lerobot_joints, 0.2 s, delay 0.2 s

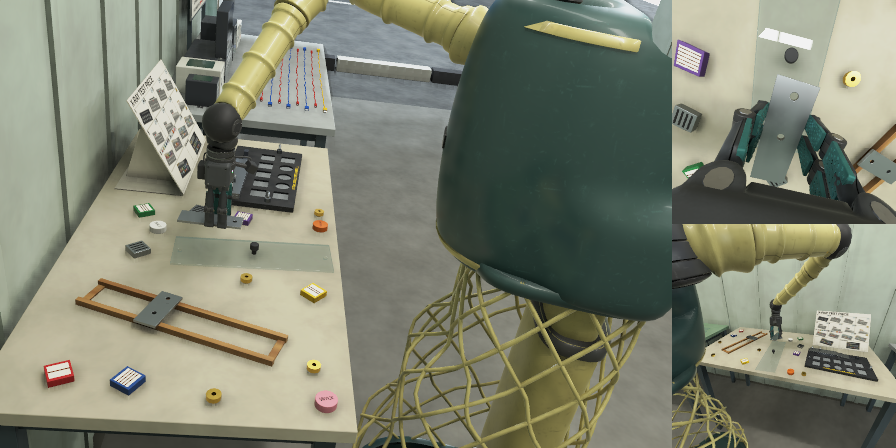R joints 104 26 47 106 -87 -51 63, 679 -72 111, 0 0 -100, -19 98 0, 50. Torso joints 842. Base. Camera 232 1157 835, 12 -87 -48, -97 -20 13
{"j1.pos": 103.7, "j2.pos": 26.0, "j3.pos": 47.1, "j4.pos": 106.1, "j5.pos": -86.6, "j6.pos": -51.4, "j7.pos": 63.3, "grip.pos": 44, "t1.pos": 842.1, "forward.pos": 0.0, "left.pos": 0.0, "turn_left.pos": 0.0}

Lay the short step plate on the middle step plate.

{"j1.pos": 105.7, "j2.pos": 33.8, "j3.pos": 43.6, "j4.pos": 105.3, "j5.pos": -85.5, "j6.pos": -51.0, "j7.pos": 81.3, "grip.pos": 34, "t1.pos": 842.0, "forward.pos": 0.0, "left.pos": 0.0, "turn_left.pos": 0.0}
